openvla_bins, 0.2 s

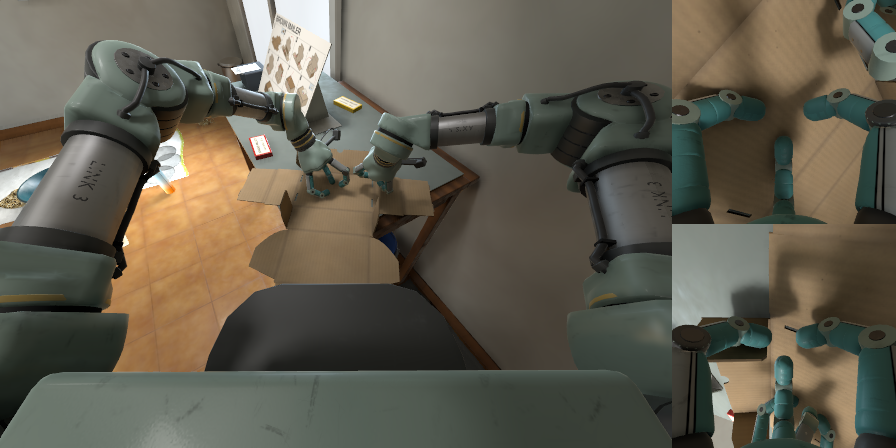R 117 -139 655, 2 10 99, -53 84 -8, 25, tips 0 -21 133, 18 10 132, -18 10 132. L -4 -106 659, 47 63 61, 83 -8 -56, 38, tips 0 27 132, 23 -13 133, -23 -14 132. Base. Head 0 54. Camera 493, 0 -59 -81

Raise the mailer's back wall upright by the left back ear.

128 128 125 128 128 128 48 128 127 128 129 129 128 127 128 128 128 128 128 128 128 128 82 128 128 128 128 128 128 127 128 128 128 128 128 128 128
